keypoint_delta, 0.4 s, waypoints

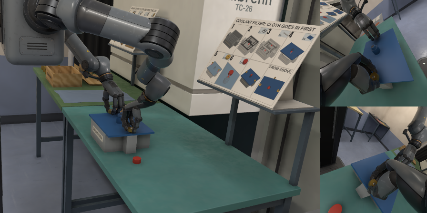R -69 461 1259, -1 100 -1, -77 0 64, 20, tips 17 29 123, 25 64 124, 6 67 125, -14 61 121. L -176 464 1472, 0 100 0, -79 0 61, 20, tips 16 -27 123, 25 -64 124, 6 -64 125, -14 -58 121. Base. Camera 1366, 3 28 96, 99 -10 0

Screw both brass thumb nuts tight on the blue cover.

R501500503486500505518500496t504531487i499483494m500486495r500500500 L501500500520500497483500500t505467487i498518493m500511495r500500500
